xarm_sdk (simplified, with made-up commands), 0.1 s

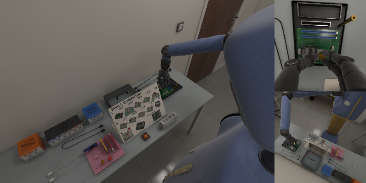R 735 -593 79, 0 0 -100, -100 9 0, 8, tips 0 -16 176, 15 14 177, -15 16 177. Base. Camera 135 196 1065, 52 -42 -74, -65 -76 -3
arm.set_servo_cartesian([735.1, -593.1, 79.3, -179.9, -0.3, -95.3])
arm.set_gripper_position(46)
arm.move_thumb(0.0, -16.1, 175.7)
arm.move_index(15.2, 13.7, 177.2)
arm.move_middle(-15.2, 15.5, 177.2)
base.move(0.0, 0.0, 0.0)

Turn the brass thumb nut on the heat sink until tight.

arm.set_servo_cartesian([733.9, -593.2, 79.4, -180.0, -0.2, -119.3])
arm.set_gripper_position(0)
arm.move_thumb(0.0, -10.1, 173.1)
arm.move_index(15.2, 10.7, 175.9)
arm.move_middle(-15.2, 11.0, 175.3)
base.move(0.0, 0.1, 0.0)
